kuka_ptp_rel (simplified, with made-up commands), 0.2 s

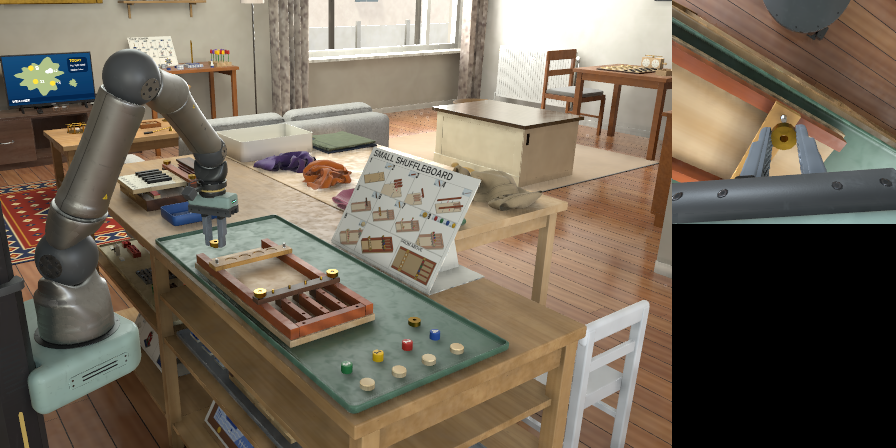R joints 64 23 74 126 -29 51 -170, 414 -2 117, 0 0 -100, -32 95 0, 25. Torso joints 407. Base. Camera -559 -1156 693, 73 59 -34, 63 -78 0

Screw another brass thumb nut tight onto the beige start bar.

PTP_REL {A1 -1.60, A2 3.88, A3 -0.68, A4 1.26, A5 -5.72, A6 -1.11, A7 5.21}
GRIP(14.9)
